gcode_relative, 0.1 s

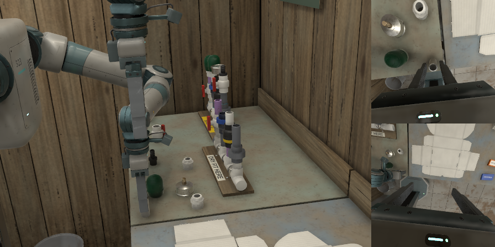R 418 -315 396, 0 0 -100, 0 -100 0, 128. L 394 -44 42, -1 0 -100, 3 -100 0, 43. Base. Camera 440 -1114 682, 8 93 -36, 99 -11 -6

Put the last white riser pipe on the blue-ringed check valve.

G4 P0
